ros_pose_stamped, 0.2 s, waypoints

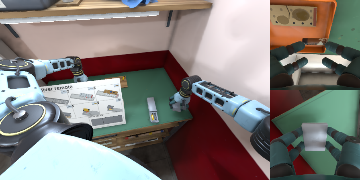R 545 -18 61, 0 0 -100, -31 95 0, 43, tips 18 -30 130, 19 29 131, -19 29 131, -19 -30 131. L 328 601 57, -17 -16 -97, 70 -72 0, 35, tips 19 26 110, 19 -26 110, -19 -22 109, -19 22 109. Base. Head 31 50. Camera 119 43 633, 54 33 -77, 52 -85 0
right_pose: {position: {x: 0.5451, y: -0.0180, z: 0.0611}, orientation: {x: -0.157, y: 0.988, z: 0.001, w: 0.001}}
right_gripper: {position: 0.0429}
right_thumb: {thumb_x: 0.0182, thumb_y: -0.0299, thumb_z: 0.1304}
right_index: {index_x: 0.0186, index_y: 0.0292, index_z: 0.1307}
right_middle: {middle_x: -0.0186, middle_y: 0.0294, middle_z: 0.1309}
right_ring: {ring_x: -0.0186, ring_y: -0.0297, ring_z: 0.1307}
left_pose: {position: {x: 0.3282, y: 0.6011, z: 0.0569}, orientation: {x: 0.921, y: 0.373, z: -0.108, w: 0.042}}
left_gripper: {position: 0.0351}
left_thumb: {thumb_x: 0.0187, thumb_y: 0.0256, thumb_z: 0.1100}
left_index: {index_x: 0.0186, index_y: -0.0257, index_z: 0.1099}
left_middle: {middle_x: -0.0186, middle_y: -0.0224, middle_z: 0.1089}
left_ring: {ring_x: -0.0186, ring_y: 0.0223, ring_z: 0.1086}
base: {forward: 0.0000, left: 0.0000, turn_left: 0.000}
head: {pan: 0.548, tilt: 0.881}

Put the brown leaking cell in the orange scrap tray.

right_pose: {position: {x: 0.5454, y: -0.0182, z: 0.0610}, orientation: {x: -0.157, y: 0.988, z: 0.001, w: 0.001}}
right_gripper: {position: 0.0280}
right_thumb: {thumb_x: 0.0183, thumb_y: -0.0022, thumb_z: 0.1219}
right_index: {index_x: 0.0186, index_y: -0.0152, index_z: 0.1060}
right_middle: {middle_x: -0.0186, middle_y: -0.0143, middle_z: 0.1089}
right_ring: {ring_x: -0.0186, ring_y: 0.0138, ring_z: 0.1078}
left_pose: {position: {x: 0.3032, y: 0.6217, z: 0.0477}, orientation: {x: 0.925, y: 0.360, z: -0.114, w: 0.042}}
left_gripper: {position: 0.0201}
left_thumb: {thumb_x: 0.0187, thumb_y: 0.0226, thumb_z: 0.1089}
left_index: {index_x: 0.0186, index_y: -0.0217, index_z: 0.1079}
left_middle: {middle_x: -0.0186, middle_y: -0.0222, middle_z: 0.1088}
left_ring: {ring_x: -0.0186, ring_y: 0.0220, ring_z: 0.1085}
base: {forward: 0.0002, left: -0.0001, turn_left: 0.000}
